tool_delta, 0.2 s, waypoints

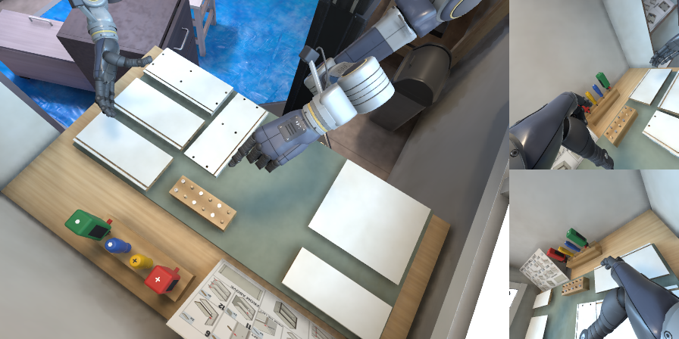R -256 626 438, 80 26 -54, -59 40 -70, 96, tips 15 -36 106, 21 130 107, 4 130 108, -13 131 104, -31 125 83. L 45 542 241, -27 96 -2, 84 24 48, 72, tips 15 12 123, 15 -106 124, 6 -44 75, -10 -40 67, -22 -39 60. Base. Camera 840, 7 93 35, 100 -7 0

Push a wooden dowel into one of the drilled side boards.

R500500500t500500500i500500501m500500500r500500500 L472526534489492498500t500500500i500500500m500500500r500499500l500500500 B500500500
